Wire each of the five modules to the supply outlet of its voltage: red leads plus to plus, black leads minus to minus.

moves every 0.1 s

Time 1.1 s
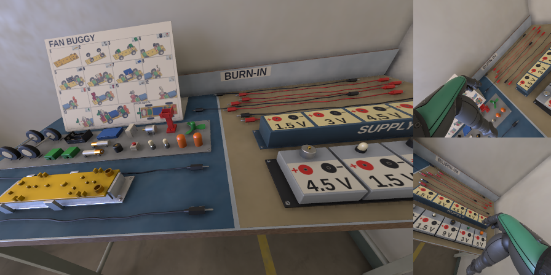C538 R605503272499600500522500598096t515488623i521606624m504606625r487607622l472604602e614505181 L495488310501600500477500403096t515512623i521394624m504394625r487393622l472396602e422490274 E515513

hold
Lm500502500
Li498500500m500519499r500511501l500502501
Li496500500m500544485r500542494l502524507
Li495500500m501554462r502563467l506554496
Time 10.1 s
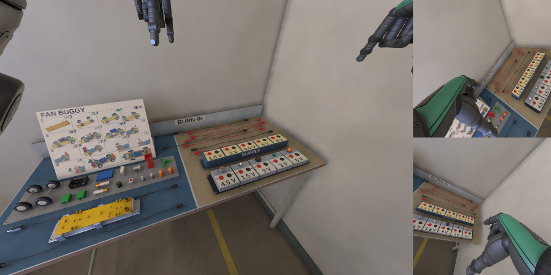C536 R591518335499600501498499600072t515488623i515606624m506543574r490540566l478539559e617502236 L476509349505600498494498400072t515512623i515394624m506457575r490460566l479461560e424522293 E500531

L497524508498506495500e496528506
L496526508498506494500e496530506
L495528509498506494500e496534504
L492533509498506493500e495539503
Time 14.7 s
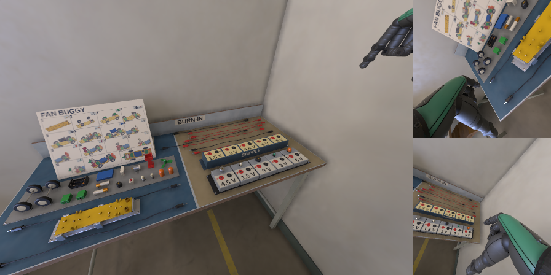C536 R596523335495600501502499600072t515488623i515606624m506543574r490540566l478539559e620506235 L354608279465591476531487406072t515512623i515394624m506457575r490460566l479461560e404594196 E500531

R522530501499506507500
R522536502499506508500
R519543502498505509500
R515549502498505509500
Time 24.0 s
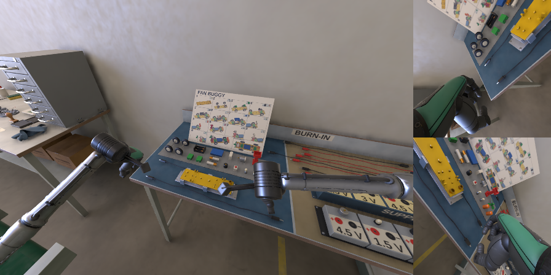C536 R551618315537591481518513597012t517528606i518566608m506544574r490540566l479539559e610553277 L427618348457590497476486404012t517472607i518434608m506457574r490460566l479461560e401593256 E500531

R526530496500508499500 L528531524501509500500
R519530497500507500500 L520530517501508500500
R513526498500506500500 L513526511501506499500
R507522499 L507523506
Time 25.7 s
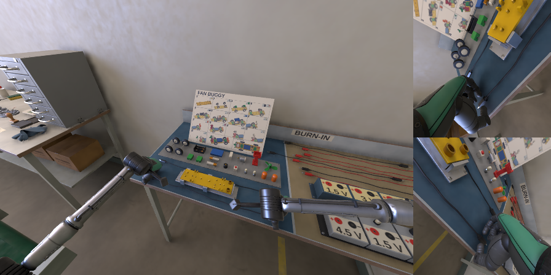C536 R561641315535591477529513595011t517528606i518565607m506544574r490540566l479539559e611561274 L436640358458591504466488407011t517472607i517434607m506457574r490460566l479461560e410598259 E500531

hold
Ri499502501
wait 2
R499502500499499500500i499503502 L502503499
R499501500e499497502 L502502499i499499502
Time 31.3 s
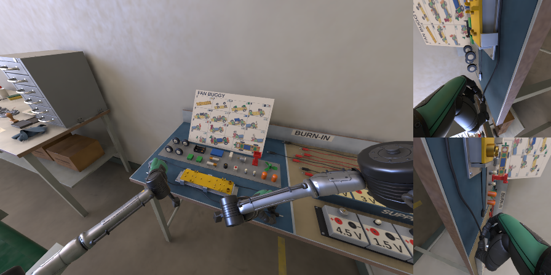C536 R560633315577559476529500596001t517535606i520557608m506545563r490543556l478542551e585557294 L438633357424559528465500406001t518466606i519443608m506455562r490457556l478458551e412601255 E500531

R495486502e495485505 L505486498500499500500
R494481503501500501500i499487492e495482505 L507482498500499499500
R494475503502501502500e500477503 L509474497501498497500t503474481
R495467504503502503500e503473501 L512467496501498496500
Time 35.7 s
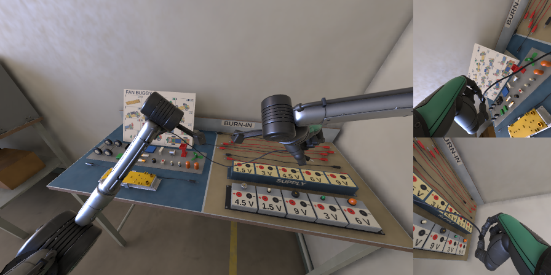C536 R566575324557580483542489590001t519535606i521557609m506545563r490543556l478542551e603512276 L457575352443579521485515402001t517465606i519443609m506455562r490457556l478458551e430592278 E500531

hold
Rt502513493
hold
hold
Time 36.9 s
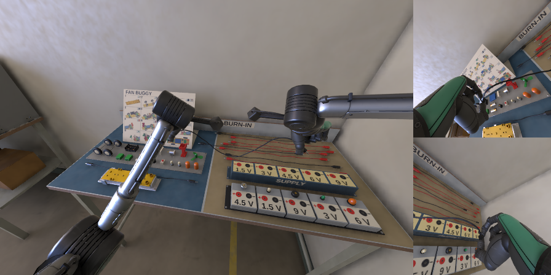C536 R572577337532595497558483580001t519535606i521557609m506545563r490543556l478542551e612519270 L471577351470593520510524403001t517465606i519443609m506455562r490457556l478458551e443596277 E500531

R516502534512507513500t503517490i502483488 L535502498504491483500
R516502535512507513500t503520487i503481486 L538502497504490483500e522500499
R516503535512506513500t503523485i505480485 L540503496504490483500e514496503
R516504533512507513500t503525482i506478483 L541504495504491483500e509494505
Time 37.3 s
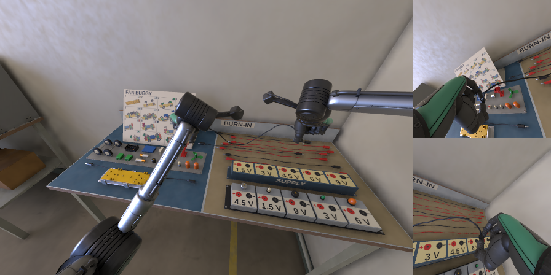C536 R577578350516598509567483572001t520535607i518557608m506545563r490543556l478542551e615522268 L485578351487597522527525407001t517465606i519443609m506455562r490457556l478458551e452596277 E500531

R516505530512507513500t503527480i506476480 L543507493504491482500e506494505
R516507526512507513500 L545509490503491482500e505494506
R516510519512506513500 L546512487503491482500e504494505
R515513512512506513500 L547516484504491483500e505495503
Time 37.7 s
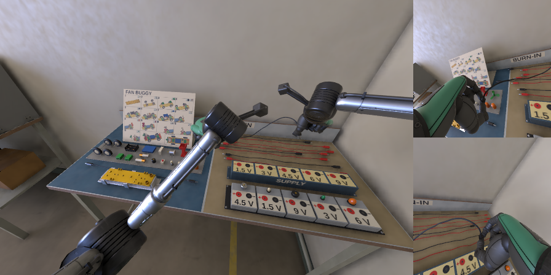C536 R583581363497597525577486562001t520535607i518557608m506545563r490543556l478542551e617527267 L506582347510596528546520414001t517465606i519443609m506455562r490457556l478458551e454593279 E500531

R516516504512507513500 L546520481504491483500e505497502
R515519498512507512500t502524483i505479483 L544524479503491483500e505498501
R513525493511506511500t501520487i504482487m500501498r499501498l500501499 L541529478503492484500e504499500
R512529490511506511500t501516491i503486491 L538533479503492484500e502499500
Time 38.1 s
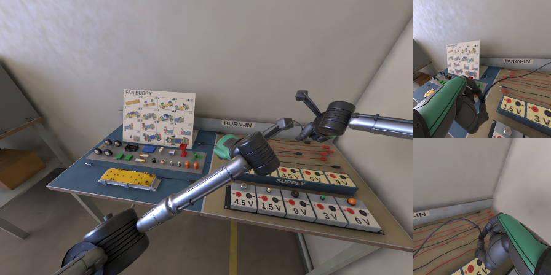C536 R589589364484590541585491553001t520535607i519557608m506545562r490543555l478542550e622533260 L525591340527590535560513421001t517465606i519443609m506455562r490457556l478458551e456593280 E500531

R511536488510506511500t501513492i503487492m500500499 L533540480503492484500e500501500
R509540488509505511500m500500501r500500501 L528544483503493485500e498501500
R506541490508504509500e505520489 L520545487502494487500e497501500
R505540492507504507500e503519494 L514542490501495490500e496499501
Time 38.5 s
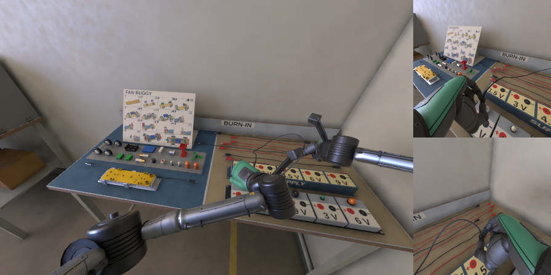C536 R592602361475581552589498546001t520535607i518557608m506546561r490544555l478543550e625541254 L537606334539582542569505428001t517465606i519443609m506455562r490457556l478458551e456593280 E500531

R503535495504503504500e500516499 L507536494501497494500e497499502
R502529498502501502500i503488492l500499501 L504529497500499497500e498501500
R500522499 L501522499e499503497
R500516499 L501516499e500503496
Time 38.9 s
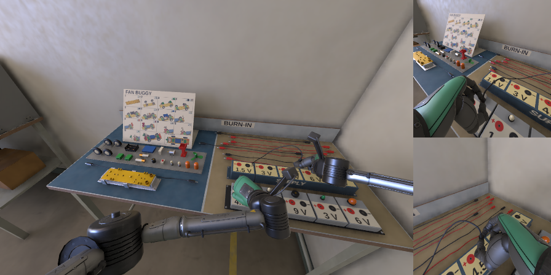C536 R593617359472577557590500544001t520535607i518557608m506546562r490544556l478542550e625546255 L541621332543578545572500431001t517465606i519443609m506455562r490457556l478458551e455593279 E500531

R500509499 L500510499
R500506499 L500506499
hold
R500501500 L500500500
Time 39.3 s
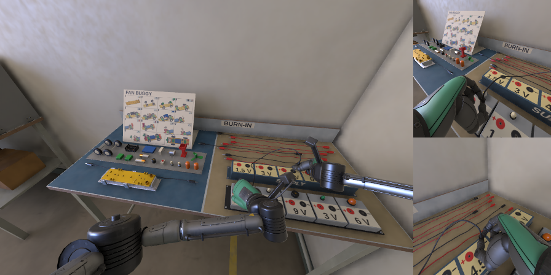C536 R593620359472577557590500544001t520535607i518557608m506546562r490544556l477542551e625546256 L541624332543578545572500431001t517465606i519443609m506455562r490457556l478458551e455594279 E500531

R500500500
Rt500514492m500499501l501500500
hold
L500500500
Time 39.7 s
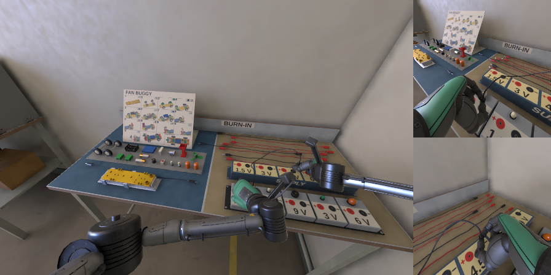C536 R593620359472577557590500544001t519535607i518557608m506545563r490544556l478542551e625546256 L541624332543578545572500431001t517465606i519443609m506455562r490457556l478458551e455594278 E500531

R500500500501500499500
R499503502505500496500 L499504501501500500500
R498506503509500493500e498511504 L498507502502500499500
R498507502507500495500 L497508502
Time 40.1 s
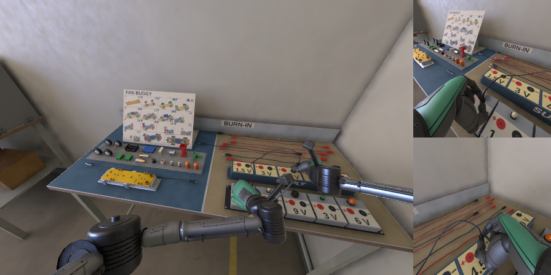C536 R593621360476575562590493544001t519535607i518557608m506545563r490544556l478542551e624548257 L540626332543578546572500431001t517465606i519443609m506455562r490457556l478458551e455594278 E500531

R499506501503500498500 L499505501
R500503501t500513492i503487492 L500503501
R500504499 L500504500
R500504499 L500504500
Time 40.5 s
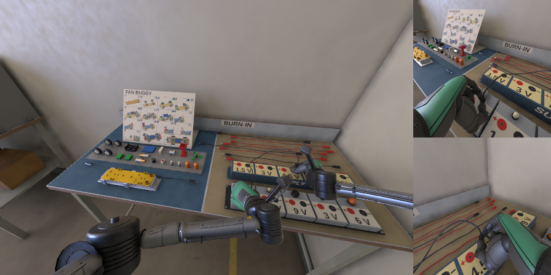C536 R593623360477573564590490543001t519535607i518557608m506545563r490544556l478542551e624550258 L540627333544577546572501431001t517465606i519443609m506455562r490457556l478458551e454595278 E500531

L500503500
R500502500 L500502500t504475482i507527476
hold
Rt499515491i503486491r500499500
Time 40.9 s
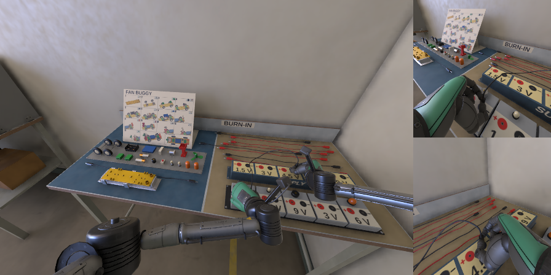C536 R593624360477573564590490543001t519535607i518557608m506545563r490544556l478542551e624550258 L540628333544577546572501431001t517465606i518443609m506455562r490457556l478458551e455595278 E500531

Rt500518489i504484489
Rt500520487i504481487
Rt501523485i505479485
Rt502526482i506476481
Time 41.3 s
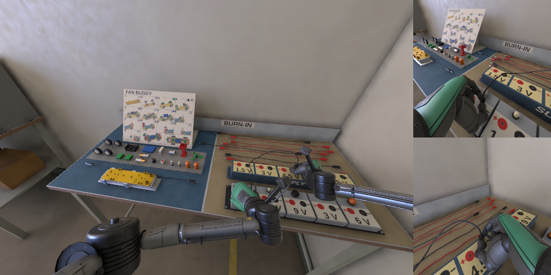C536 R592624360477573564590490543001t519535607i519557608m506545563r490543556l478542551e624550258 L540628333544577546572501431001t517465606i518443609m506455562r490457556l478458551e455595277 E500531

Rt502527481i506475480
R501502500t502527480 L500502500
R501504500 L500504500
R501506500 L500506499501500501500
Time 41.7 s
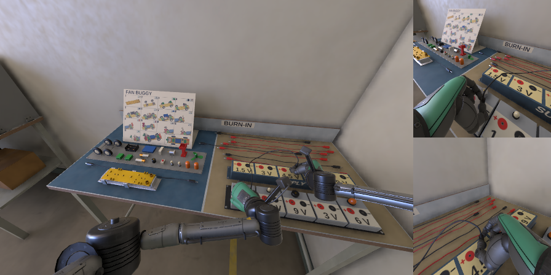C536 R593624360477573564590490543001t519535607i518557608m506545563r490543556l478542551e624550259 L540629333544577546572501431001t517465606i518443609m506455562r490457556l478458551e455595278 E500531

R501508500e499506500 L501507499
R501510500500500499500e499508500 L501509500
R501510500 L502509500
R501511500500500499500 L501510500500500501500
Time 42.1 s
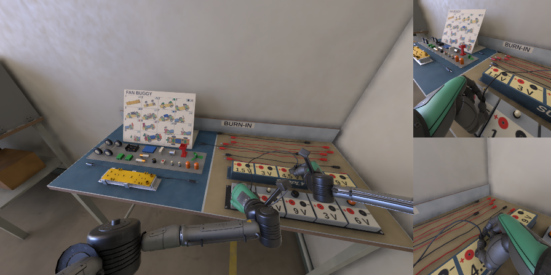C536 R593625361478573565589489543001t520535607i518557608m506545563r490543556l478542551e624552259 L540630333543577547572502431001t518465606i518443608m506455562r490457556l478458551e455596277 E500531

R501512500 L501511500
R501514500 L501512500i506526478
R500512501 L502512500500500501500
R500509501500500499500 L502510500
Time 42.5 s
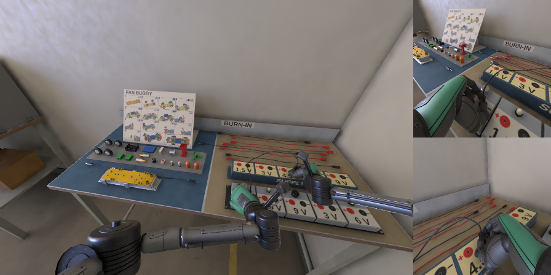C536 R593628360478573565589488543001t520535607i518557608m506545563r490543556l478542550e623553259 L540632333543577548572503431001t520465606i519443608m506455562r490457556l478458551e455596277 E500531

hold
hold
hold
R501505501t500515491i503485491 L502503501t500486492i503515490
R501502501t500500501i500499500 L502501501t500500501i500501500
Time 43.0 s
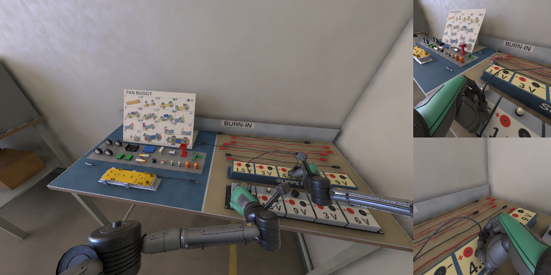C536 R593628361479573565589487543001t520535607i518557608m506545563r490543556l478542550e623553260 L540633333542577548572504431001t520465606i519443608m506455562r490457556l478458551e456596277 E500531

R500501501t500499500i500501500 L502500500t500501500i500499500
R500500501t500498500i500502500 L502499500t500502500i500498500
R500499501t500498500i500502500 Lt500502500i500498500
Rt500497500i500503500 L501498501t500503500i500498500
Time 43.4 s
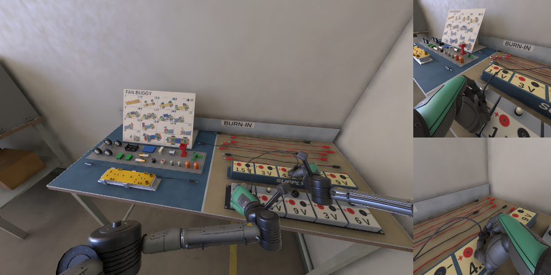C536 R592628360479573565589488543004t520533607i518559609m506545563r490543556l478542550e623553259 L540632332542577548572503431005t520467606i519441608m506455562r490457556l478458551e455596276 E500531

R500498500t499492500i499508500m500499504r500499504l501498504 L500498500t499508501i499491500m500501504r500502504l500502503
R500498500t498493500i499508499m500498507l500499503 L500498500t498506501m500501506r500501503l500501503
Rt498496499m500498507r500497504l500498505 Lt498503500m500500506r500502507l501502505
Rm500500506r500499505l500499503 L500499500m500500506r500500504l500501504
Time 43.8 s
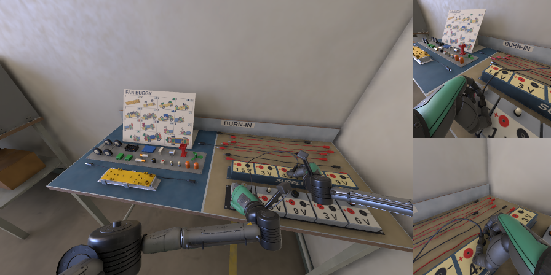C536 R592627360478573565589488543014t518526607i518567608m506543569r490541560l478540554e623553259 L540632333542577548572503431015t518474607i518433608m506456568r490459560l478460554e455596276 E500531

Rm500501504r500499505 Lm500500505r500500504l500500503
Rm500501503r500500504l501500502 Lm500501504r500500502l500500502
Lm500501503r500500502
Rl501500502 Ll500500501
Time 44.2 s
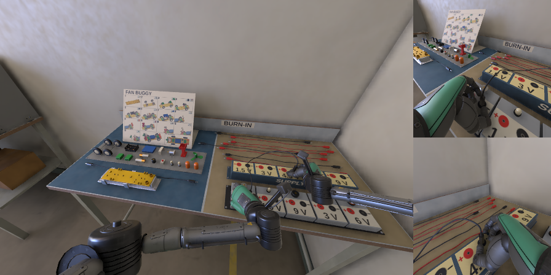C536 R592627360478573565589488543015t518526606i517568608m506544574r490540565l479539558e623553259 L540632333542577548572503431014t518474607i518432608m506457574r490459564l478460558e455596276 E500531

R500497500499500501500t500502500i500497500r500500501l500500502 L500497500t500497500i500503500r500501502l501501502e499497504
R500484499494500505500t500505500i500495500 L500485499498500499500t500495500i500505500e498494506
R500472499489501508500 L500474499497500499500i500505500
R499476499491500507500i501495500 L500478499497500499500i501505500
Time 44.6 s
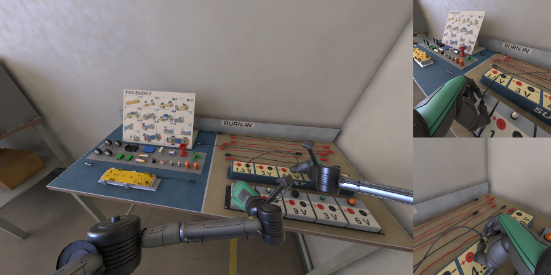C536 R592620360474577558590498543008t518530606i518563608m506544574r490540566l478539559e624550256 L540625332543578546572501431008t518469607i518437608m506457574r490460566l479461560e455595278 E500531

R499491498t500502500i501495500 Lt500498500i501505500
Ri501495500 L500499500i501505500
Rt500502500i500495500 Lt500497500i500505500
Rt500503500i500495500 Lt500497500i500505500
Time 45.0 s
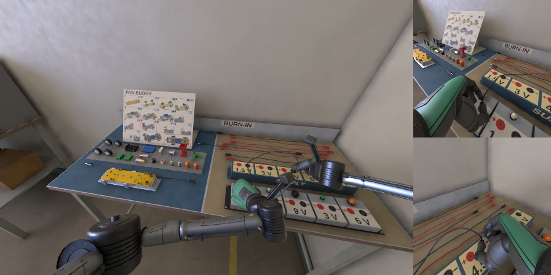C536 R592620359472578556590500544003t518533606i518557608m506544574r490540566l478539559e625549255 L540624332543578545572500431002t518467607i519443608m506457574r490460566l479461560e455594278 E500531

Rt500504500i501495500 Lt500496500i500505500
Rt500504500i501495500 Li501505499
Rt500503500 Lt500497500i501505499
Rt500503500i500495499 Lt500497499i500501499
